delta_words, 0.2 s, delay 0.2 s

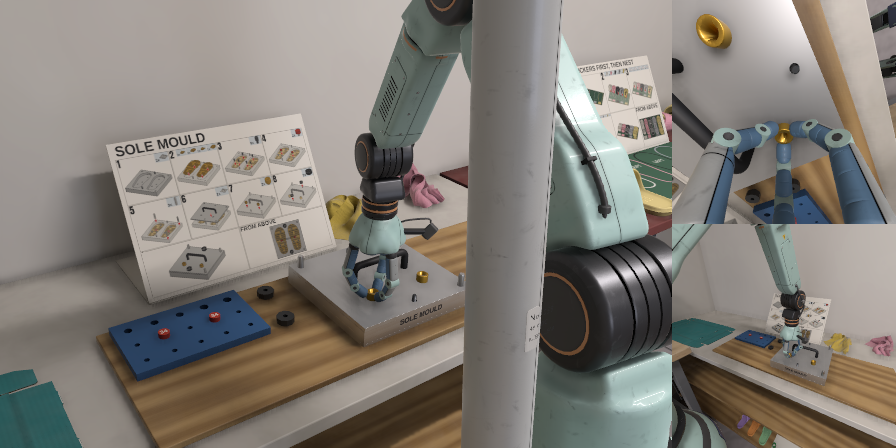R 85 590 949, 0 100 0, -43 0 -90, 16, tips 0 -16 146, 13 8 146, -15 8 146. Base. Camera 657, 1 44 90, 100 -3 0

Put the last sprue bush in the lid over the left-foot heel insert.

R up 1 tipaway 0 open 7t500495500i504502500m496502500 B500500500
